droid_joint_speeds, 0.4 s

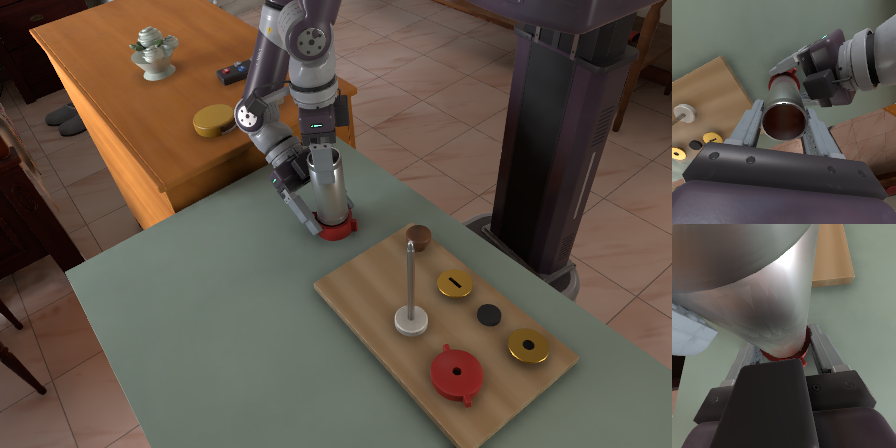R joints -12 97 7 45 -115 -58 39, 486 77 805, -18 74 -64, 97 23 -1, 67. L joints -14 54 11 90 0 25 166, 484 84 928, 0 0 -100, -47 -88 0, 55. Torso joints 829. Base. Camera 739 698 1452, -27 -65 -71, -87 48 -11

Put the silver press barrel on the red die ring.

[0.00, 0.00, 0.00, 0.00, 0.00, 0.00, 0.00, 0.39, 0.00, 0.02, 0.00, -0.02, 0.00, -0.01, 0.00, 0.53, 0.000, 0.000, 0.000, 0.000]
